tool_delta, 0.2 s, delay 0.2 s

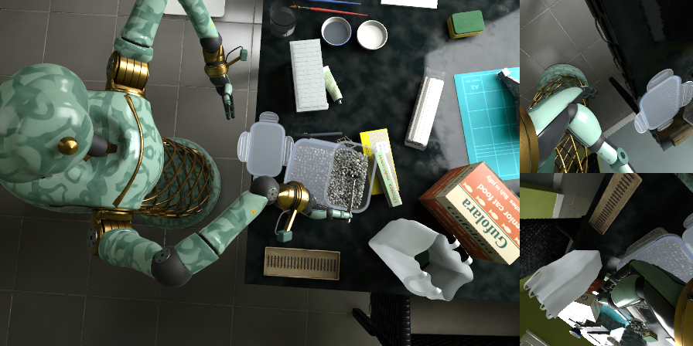R 172 834 2, 98 0 -20, 0 100 0, 0, tips 12 33 104, 17 42 105, 7 43 105. L -90 1069 280, 18 3 -98, 2 -100 -3, 81, tips 13 31 89, 18 -110 90, 3 -111 91. Camera 1083, -1 99 11, 100 1 0

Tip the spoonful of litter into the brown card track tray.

R500493501500499519500t504520492i499489495m497489494 L500500500500500500500t500500500i500500500m500500500
